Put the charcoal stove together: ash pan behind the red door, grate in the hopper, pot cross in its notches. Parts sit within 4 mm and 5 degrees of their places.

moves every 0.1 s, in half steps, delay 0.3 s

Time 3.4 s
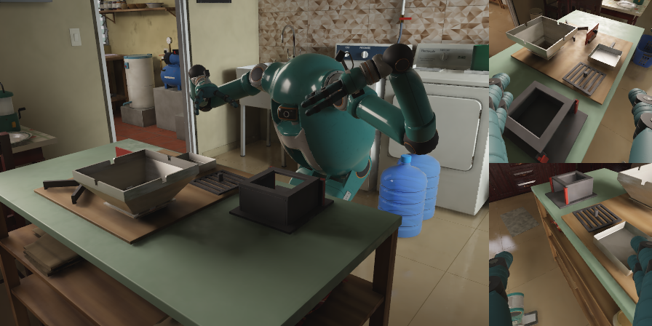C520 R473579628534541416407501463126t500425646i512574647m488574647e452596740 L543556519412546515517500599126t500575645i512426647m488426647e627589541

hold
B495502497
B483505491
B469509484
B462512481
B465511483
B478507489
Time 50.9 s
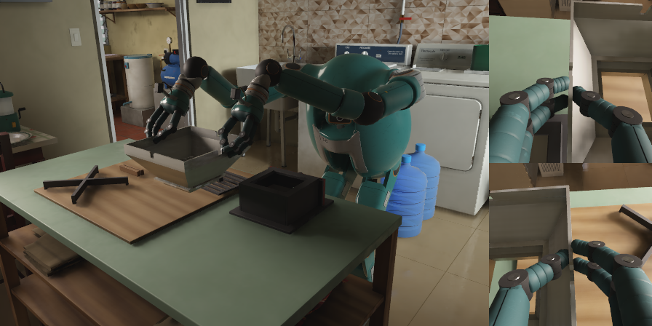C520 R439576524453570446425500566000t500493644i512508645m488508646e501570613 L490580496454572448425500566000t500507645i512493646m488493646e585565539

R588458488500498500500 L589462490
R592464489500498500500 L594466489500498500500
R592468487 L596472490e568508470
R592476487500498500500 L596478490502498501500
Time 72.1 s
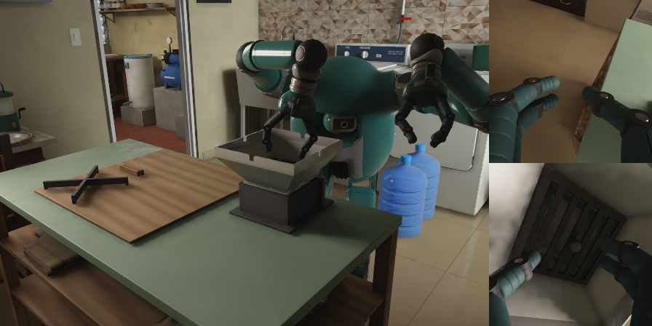C520 R526577500475597502404475514066t500458645i512541646m488540647e508530565 L593565459478571433406502534024t500522645i512480646m488479647e662568519

R398484533487508501500
R396494533487508503500e412490562
R398498533485508502500e419492566
R396500533485508502500e425500567
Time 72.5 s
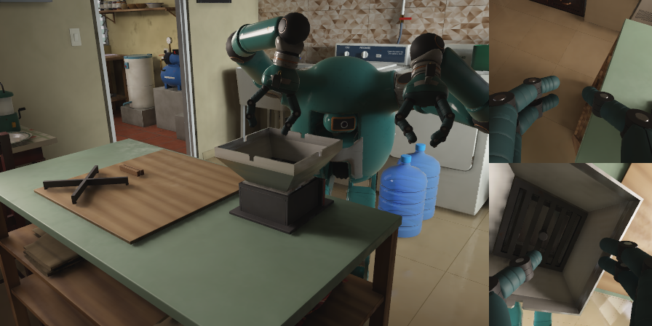C520 R512565505474597496405476520064t500459645i512540646m488540647e496523573 L593565459478571433406502534024t500522645i512480646m488479647e662568519

R396506533487508501500e429512566
R398508533485508500500e435512568
R396510533485508502500e440514571
R398512533485508502500e447518569
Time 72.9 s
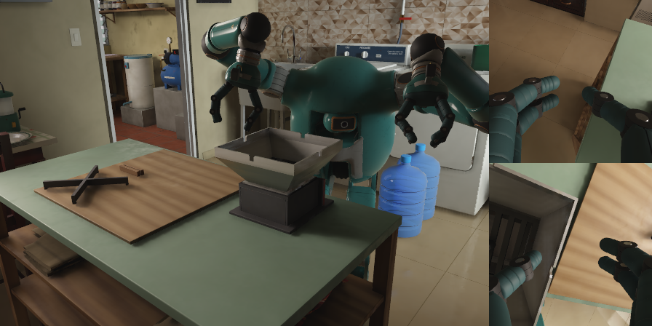C520 R489564512472595487407477529064t500459645i512540646m488539647e477522587 L593565459478571433406502534024t500522645i512480646m488479647e662568519

R398514533485510502500e453520568
R398514533485510502500e460520568
R399516531483508502500
R399520531483508502500
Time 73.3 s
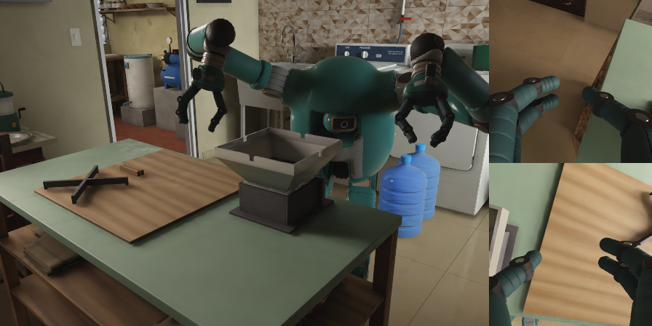C520 R469566518471593479409479536064t500459645i512540646m488539647e464525603 L593565459478571433406502534024t500522645i512480646m488479647e662568519

R398520533485510502500
R399522531485510502500
R399526531483508502500
R401528532485508502500
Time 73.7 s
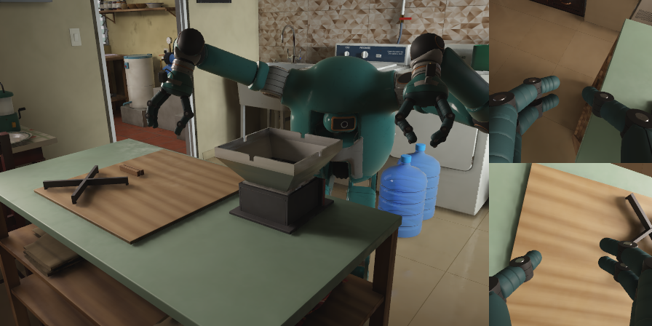C520 R443570526467589468412484545064t500459645i512540646m488539647e455530617 L593565459478571433406502534024t500522645i512480646m488479647e662568519

R401530532485510502500
R403532531484510504500e494512540
R405536531485508502500
R405538531485508502500
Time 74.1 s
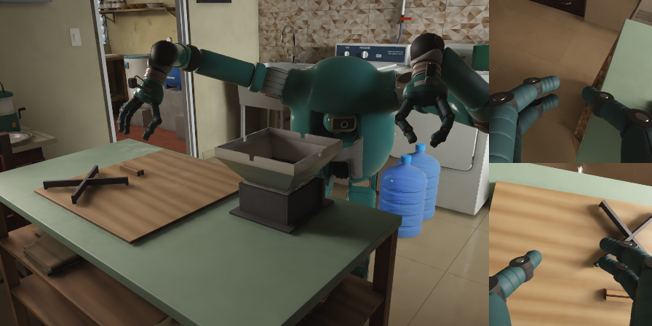C520 R424574532464585461415488552064t500459645i512540646m488539647e451536629 L593565459478571433406502534024t500522645i512480646m488479647e662568519

R405546531485508502500
R410554528485508502500
R419560526487508503500
R435566520487506501500
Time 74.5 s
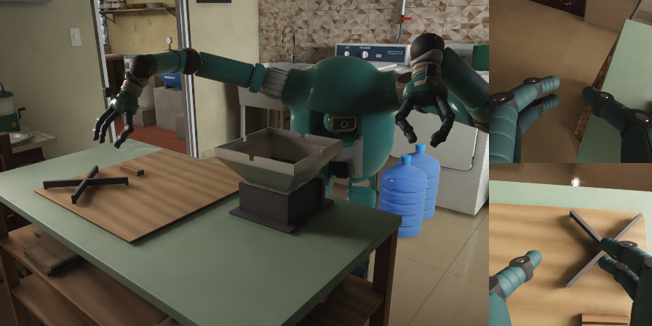C520 R399583539460579454420494559064t500459645i512540646m488539647e450539636 L593565459478571433406502534024t500522645i512480646m488479647e662568519

R455564513489504501500
R475552508493504502500
R491534504
R499516502498502499500
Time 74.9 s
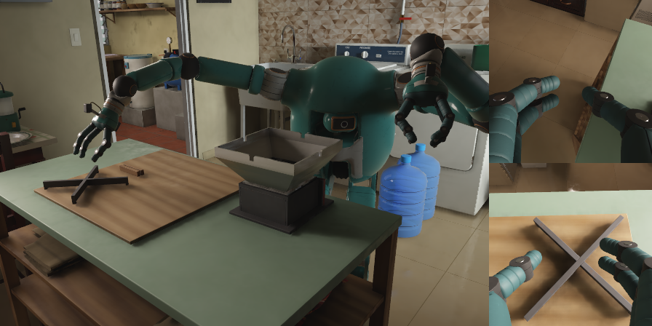C520 R381596545457574448423500564064t500459645i512540646m488539647e448544636 L593565459478571433406502534024t500522645i512480646m488479647e662568519

hold
hold
hold
R499516502t500505500i500495500m500495500
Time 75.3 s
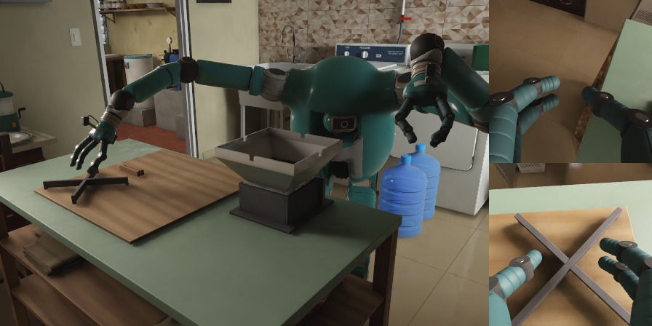C520 R378604546455572447424501565064t500459645i512540646m488539647e448547635 L593565459478571433406502534024t500522645i512480646m488479647e662568519

R499532504500498500500
R499538504t500505500i500495500m500495500e498506491
R499534502t500505500i500495500m500495500e501500490
R500528500t500505500i500495500m500495500e500504492
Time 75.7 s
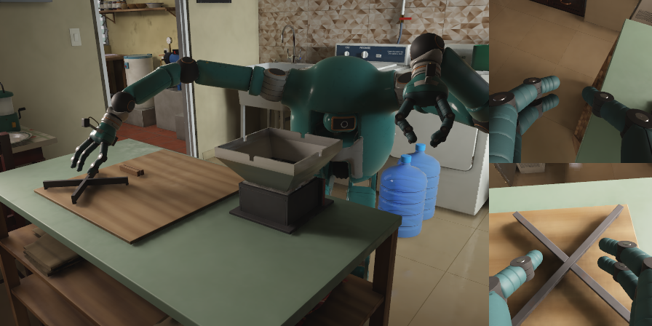C520 R378606546455571446424502565060t500461645i512538646m488537647e448547635 L593565459478571433406502534024t500522645i512480646m488479647e662568519

R500522500t500505500i500495500m500495500
R500512500t500505500i500495500m500495500
Rt500505500i500495500m500495500
Rt500505500i500495500m500495500
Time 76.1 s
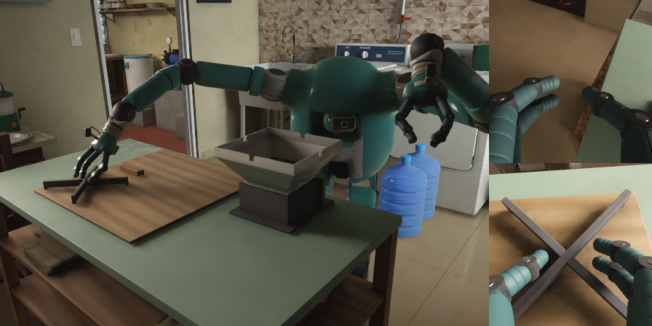C520 R378613546455571446424502565048t500467645i512532647m488532647e448548634 L593565459478571433406502534024t500522645i512480646m488479647e662568519

Rt500505500i500495500m500495500
Rt500505500i500495500m500495500
Rt500502500i500495500m500495500
Rt500499500i500495500m500495500
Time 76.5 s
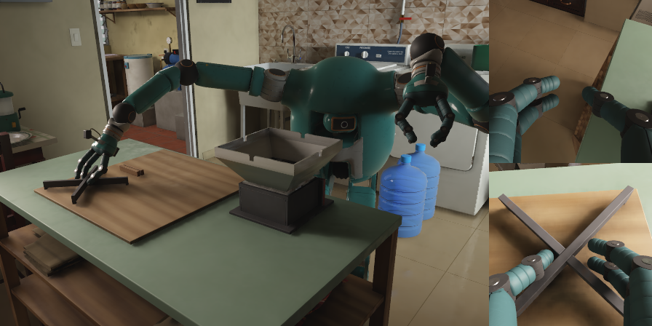C520 R378614546455571446424502565036t500473645i512526647m488526647e448549633 L593565459478571433406502534024t500522645i512480646m488479647e662568519

Ri500499500m500495500
Ri500501500m500495500
Rt500513496i500492497m500492497
Rt500523491i500483494m500486494
Rt500516495i500488496m500490496
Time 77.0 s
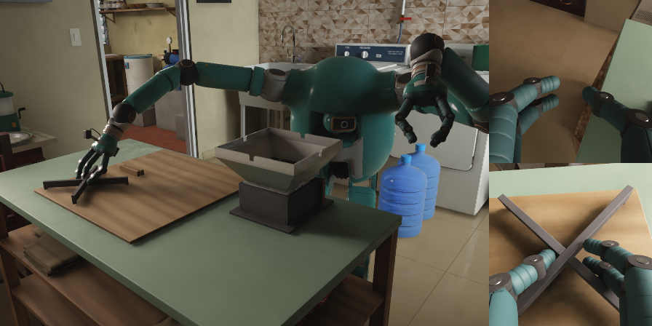C520 R378614546455571446424502565030t500474646i512522647m488521647e448549633 L593565459478571433406502534024t500522645i512480646m488479647e662568519

Rt500516494i500485495m500489495
Rt500519493i500483494m500486494
Rt500520492i500482494m500484494
hold
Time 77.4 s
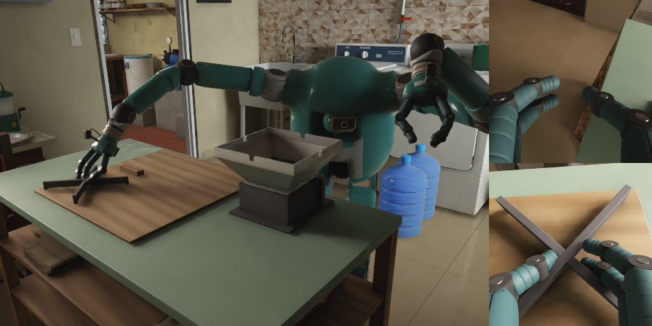C520 R378614546455571446424501565025t500478644i512521646m488518646e448549633 L593565459478571433406502534024t500522645i512480646m488479647e662568519

hold
R504478499500498500500t500521491i500480493m500483493
R513456497500496500500t500524490i500478492m500480492
R534430488498492499500t500527487i500476490m500478490
R558420482498490499500t500528487i500475490m500477490
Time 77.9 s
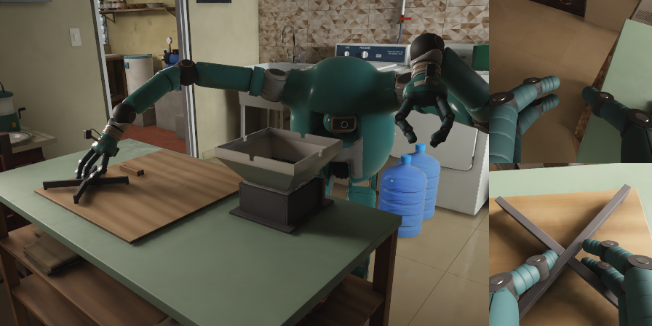C520 R378614546455571446424501565024t500478644i512521646m488518646e448549633 L593565459478571433406502534024t500522645i512480646m488479647e662568519

R574422478498488499500
R581432476500486500500
R586438473500486500500
R588440471498486499500
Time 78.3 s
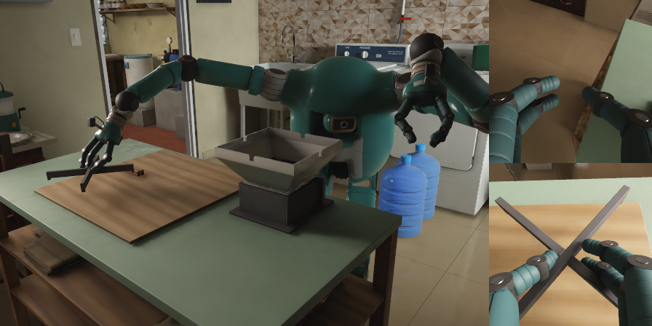C520 R385602544458572444421501561024t500479644i512521646m488518646e448545639 L593565459478571433406502534024t500522645i512480646m488479647e662568519

R590444472498484499500
R592446472500484500500
R590450472500484500500
R592452470498484499500
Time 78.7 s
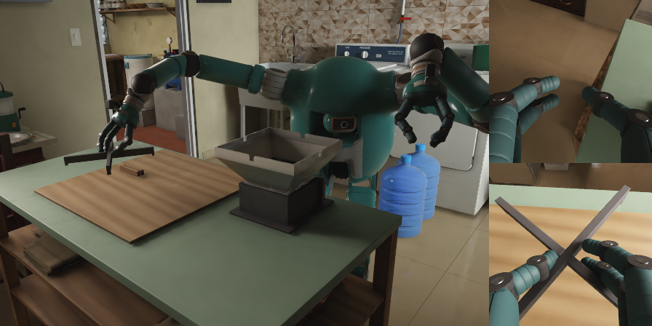C520 R403589539464572440415501552024t500479644i512521646m488518646e449542644 L593565459478571433406502534024t500522645i512480646m488479647e662568519

R594454471498484499500
R594454471500482500500
R594456471500482500500e504482476
R594460471500484500500
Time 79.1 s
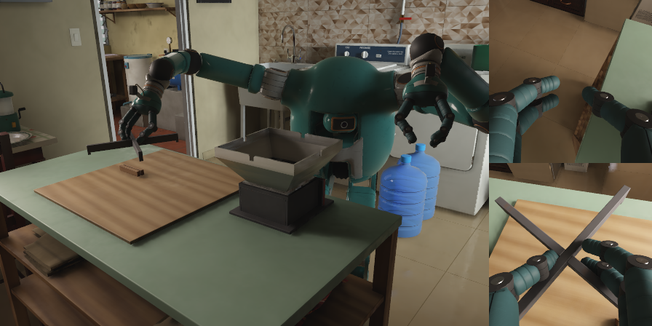C520 R424579532471571436409501542024t500479644i512521646m488518646e450540644 L593565459478571433406502534024t500522645i512480646m488479647e662568519

R594458471498484499500
R594462471500484500500
R594464471500484500500
R596466471500484500500
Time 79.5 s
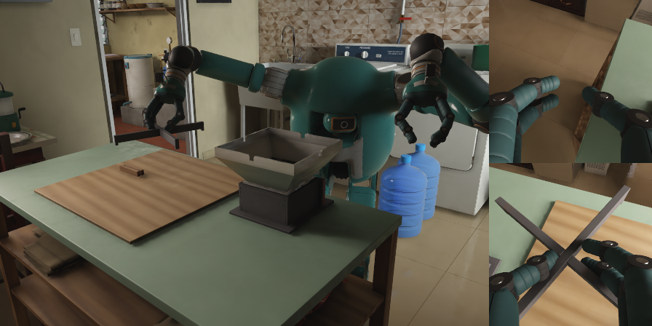C520 R442571527478571433405501531024t500479644i512521646m488518646e450537639 L593565459478571433406502534024t500522645i512480646m488479647e662568519

R596466471498484499500
R596468471498484499500e514478454
R597472469500484500500e518476449
R599474470500484500500e523474444
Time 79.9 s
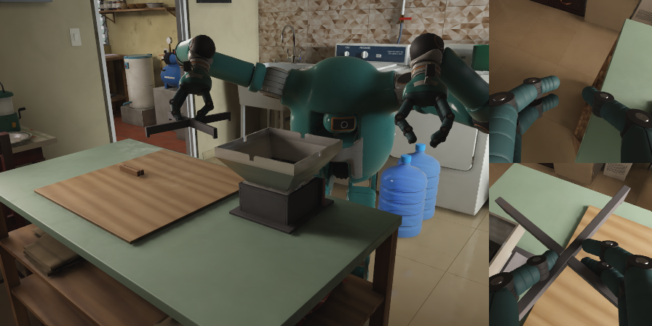C520 R466563519487571431402500518024t500479644i512520646m488518646e452534630 L593565459478571433406502534024t500522645i512480646m488479647e662568519

R599482470500484500500e525478444
R599484470498484499500e527480443
R598492472499486498500i500474489e530484442
R596502471500488500500e532488440
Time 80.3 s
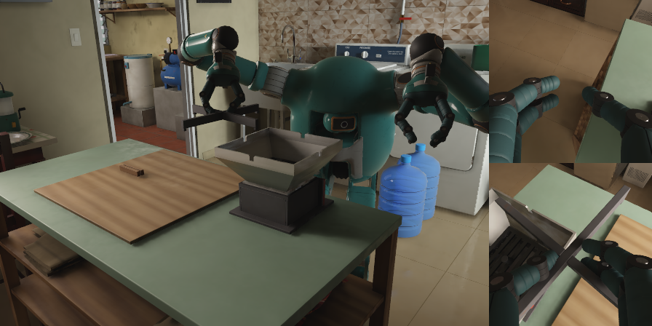C520 R488557512496571430400500506024t500479644i512520646m488518646e456529618 L593565459478571433406502534024t500522645i512480646m488479647e662568519

R585524475500488500500e529498444
R570538479498488499500e519506458
R540542490498492499500e509510475
R515534498500496500500e501510490
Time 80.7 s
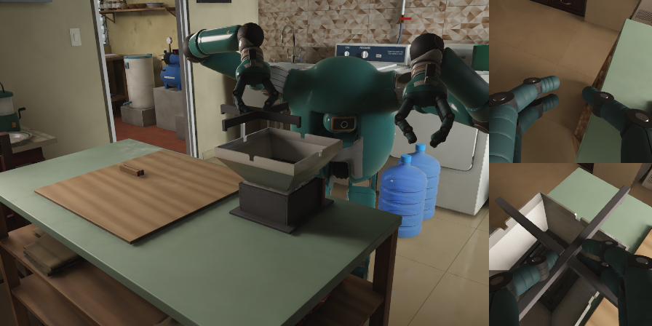C520 R510557506503571430400500495024t500479644i512520646m488518646e462525605 L593565459478571433406502534024t500522645i512480646m488479647e662568519

R503518503
hold
hold
hold
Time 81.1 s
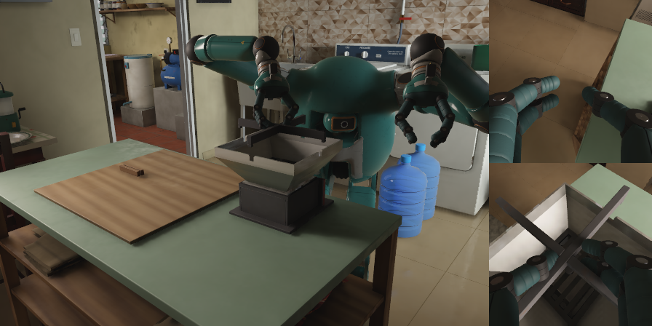C520 R520565502508571430401500489024t500479644i512520646m488518646e465527598 L593565459478571433406502534024t500522645i512480646m488479647e662568519

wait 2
R500502500
R501508498499504498500
R501512498
R500510500498504499500
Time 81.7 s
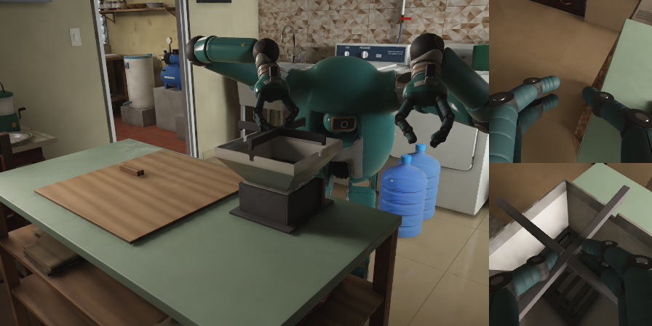C520 R520566502508571430401500489024t500479644i512520646m488518646e465527598 L593565459478571433406502534024t500522645i512480646m488479647e662568519

R499512502
R499514502
R499514502
R501514502
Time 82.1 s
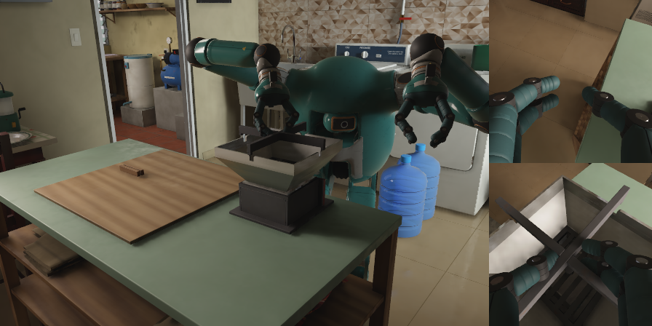C520 R520569502506570429400501492024t500479644i512520646m488518646e465529597 L593565459478571433406502534024t500522645i512480646m488479647e662568519

R501514502
R499512502
R499506502
hold
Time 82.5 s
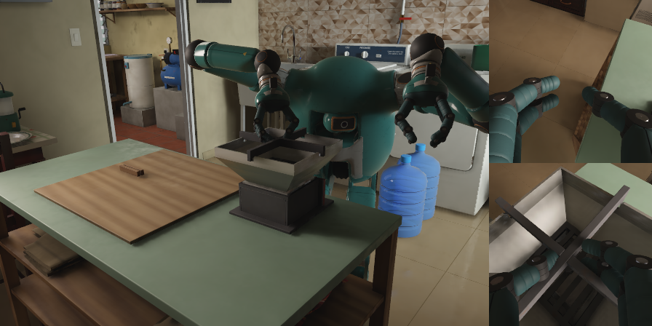C520 R520574502506570429400501492024t500479644i512520646m488518646e464530597 L593565459478571433406502534024t500522645i512480646m488479647e662568519

hold
R500500500t500514495i500486495m500488496
R500498500t500501500i500499500m500499500
Rt500498500i500502500m500501500
R500496500t500498500i500503500m500502500
R500482500t500497500i500504500m500503500
R499464504t500492500i500508500m500510499e504480509
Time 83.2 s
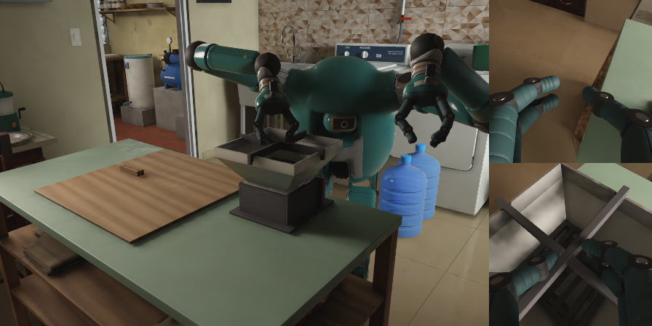C520 R520575502506570429400501492024t500478644i512520646m488518646e464531596 L593565459478571433406502534024t500522645i512480646m488479647e662568519

R501446513t500492500
R501434527t500495501m500507500
R503442552
R505456578i500501500
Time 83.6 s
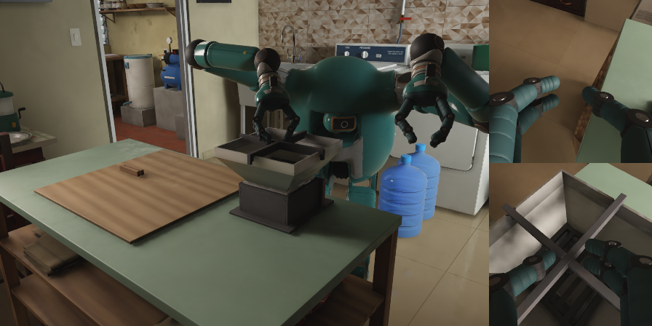C520 R520572502506570429400501492031t500475645i512524646m488522647e465529597 L593565459478571433406502534024t500522645i512480646m488479647e662568519

R505466590e482480561
R505472592
R505480584
R504486571
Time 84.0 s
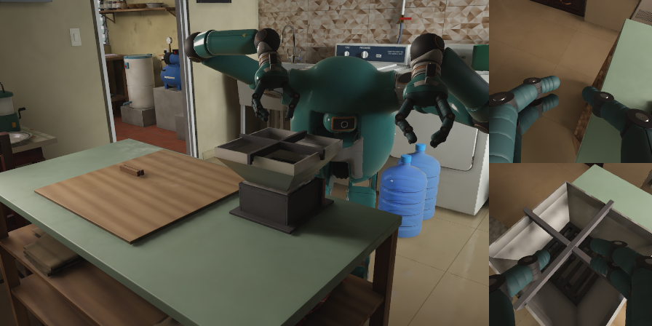C520 R521558513506570429400501492045t500468646i512530646m488530647e463525605 L593565459478571433406502534024t500522645i512480646m488479647e662568519

R502490554
R501494537502500501500
R501498519
hold
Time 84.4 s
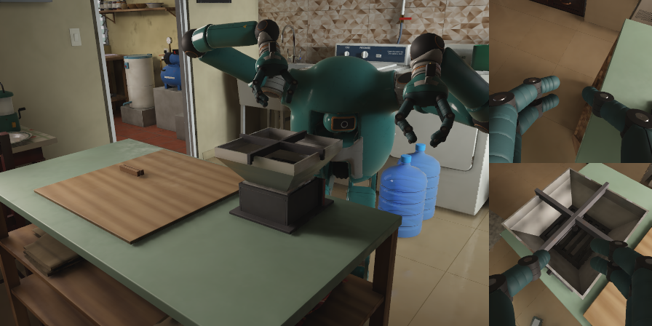C520 R522554532506570429400501492045t500468646i512530646m488530647e459523618 L593565459478571433406502534024t500522645i512480646m488479647e662568519

hold
hold
hold
hold
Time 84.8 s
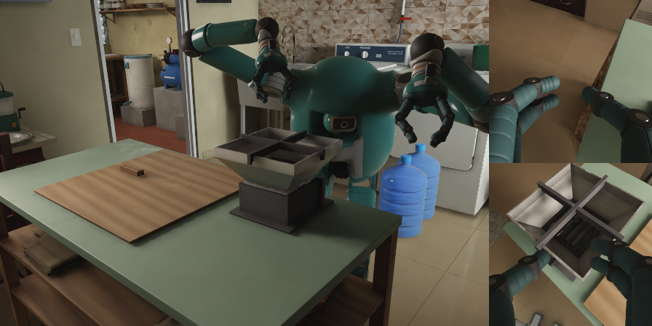C520 R522553537506570429400501492045t500468646i512530646m488530647e458523621 L593565459478571433406502534024t500522645i512480646m488479647e662568519

hold
hold
hold
hold
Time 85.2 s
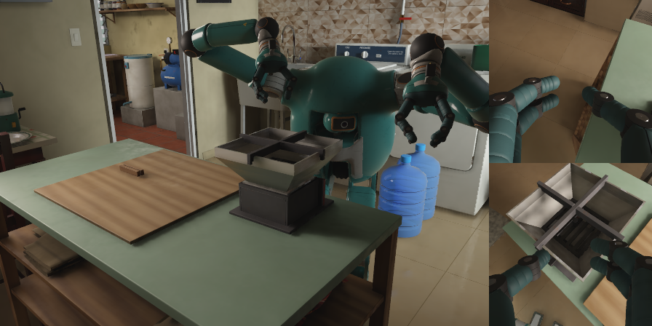C520 R522553537506570429400501492045t500468646i512530646m488530647e458523621 L593565459478571433406502534024t500522645i512480646m488479647e662568519

hold
hold
hold
hold
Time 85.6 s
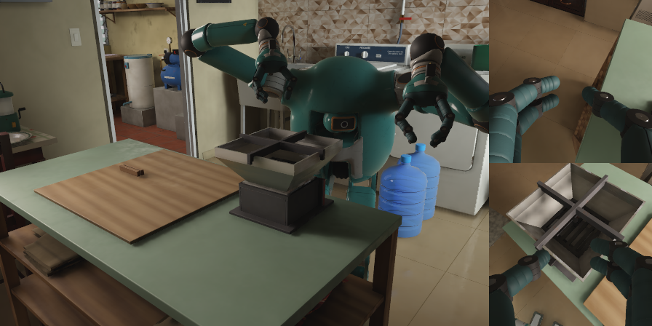C520 R522553537506570429400501492045t500468646i512530646m488530647e458523621 L593565459478571433406502534024t500522645i512480646m488479647e662568519

done
